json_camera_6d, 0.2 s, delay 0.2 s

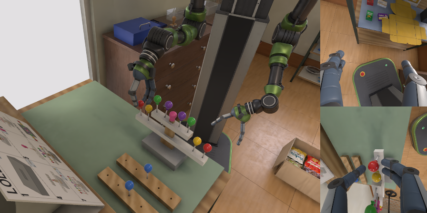R -69 -19 797, -12 93 35, 61 -21 76, 35, tips 0 -27 145, 12 25 146, -12 26 147. L 324 127 1060, -53 81 27, -74 -59 32, 126, tips 0 75 145, 12 -74 147, -12 -74 147. Base. Camera 1455, 10 -75 -65
{"right": {"position": [-0.069, -0.019, 0.797], "rotation": [-0.782, -0.306, 0.543, 0.611, -0.207, 0.764], "gripper": 0.035, "thumb": [0.000, -0.027, 0.145], "index": [0.012, 0.025, 0.146], "middle": [-0.012, 0.026, 0.147]}, "left": {"position": [0.324, 0.127, 1.060], "rotation": [-0.418, 0.025, -0.908, -0.740, -0.590, 0.323], "gripper": 0.126, "thumb": [0.000, 0.075, 0.145], "index": [0.012, -0.074, 0.147], "middle": [-0.012, -0.074, 0.147]}, "base": [0.000, 0.000, 0.000]}

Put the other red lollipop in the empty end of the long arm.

{"right": {"position": [-0.066, -0.047, 0.774], "rotation": [-0.782, -0.305, 0.543, 0.611, -0.207, 0.764], "gripper": 0.036, "thumb": [0.000, -0.027, 0.145], "index": [0.012, 0.026, 0.146], "middle": [-0.012, 0.027, 0.147]}, "left": {"position": [0.324, 0.127, 1.060], "rotation": [-0.418, 0.026, -0.908, -0.739, -0.591, 0.323], "gripper": 0.126, "thumb": [0.000, 0.075, 0.145], "index": [0.012, -0.074, 0.147], "middle": [-0.012, -0.074, 0.147]}, "base": [0.000, 0.000, 0.000]}
